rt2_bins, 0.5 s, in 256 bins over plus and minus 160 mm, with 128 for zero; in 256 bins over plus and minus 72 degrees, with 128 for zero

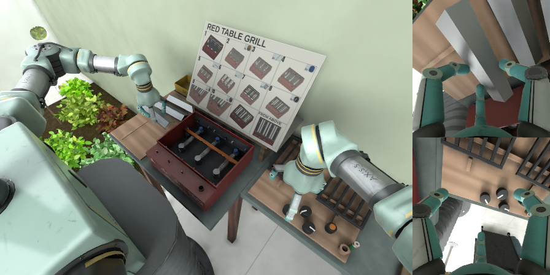R 479 -270 101, 0 0 -100, -18 -98 0, 127, tips 0 -72 146, 62 36 146, -62 36 147. L 452 347 60, 0 0 -100, 100 -6 0, 55, tips 0 44 146, 26 -17 140, -26 -18 140. Base. Camera 147 -286 676, 44 47 -77, 67 -74 -7

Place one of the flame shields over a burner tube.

0 128 128 128 128 128 128 26 128 128 128 128 128 128 128 128 128 131 51 185 127 128 169 184 128 128 128 129 128 129 127 128 128 128 128 128
